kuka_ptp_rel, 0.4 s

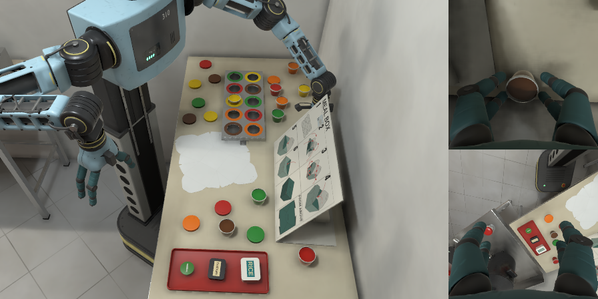R joints 86 114 -72 139 101 -98 -64, 269 -393 373, 0 0 -100, 0 100 0, 112, tips 19 -66 131, 19 66 131, -19 66 131, -19 -66 131. L joints 62 42 -99 53 89 -51 -46, 536 365 34, 9 -2 -100, -52 85 -6, 53, tips 19 34 131, 19 -35 131, -19 -34 131, -19 34 131. Torso joints 895. Base. Camera 809 -693 1134, -36 54 -76, 83 56 0

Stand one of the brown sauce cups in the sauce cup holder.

L: GRIP(39.2)
L: SET_thumb({thumb_x 0.0, thumb_y -6.4, thumb_z 0.1})
L: SET_index({index_x 0.0, index_y 5.6, index_z 0.1})
L: SET_middle({middle_x 0.0, middle_y 5.6, middle_z 0.1})
L: SET_ring({ring_x 0.0, ring_y -5.7, ring_z 0.1})
